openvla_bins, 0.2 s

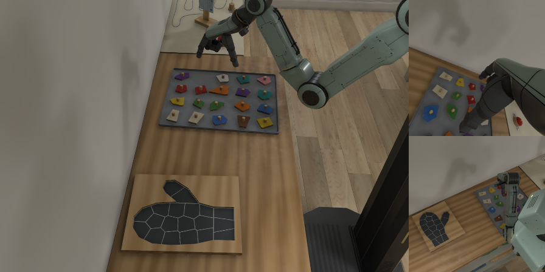R 45 -274 1443, -1 71 70, -92 -27 27, 83, tips 19 -13 147, 20 125 148, 8 52 91, -13 48 81. Base. Camera 1046, 1 -72 -70

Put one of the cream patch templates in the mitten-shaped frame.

128 128 128 128 128 128 181 128 128 128 127 126 129 128 128 128 128 128 128 128 128 128
